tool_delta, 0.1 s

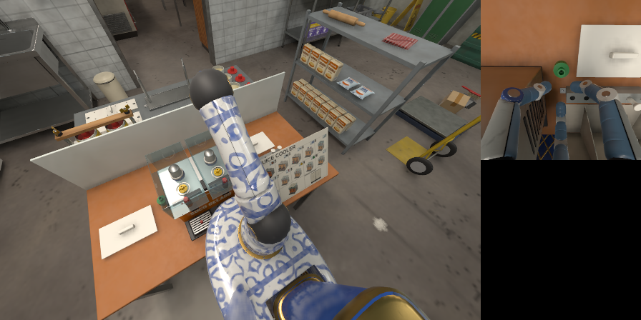R -48 725 550, 0 100 -1, 100 0 0, 36, tips 0 -26 147, 22 13 147, -23 13 147. Base. Camera 879, 0 84 55, 100 0 0

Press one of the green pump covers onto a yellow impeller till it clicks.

R500501543500501500500i500501500m500500500 B500500500
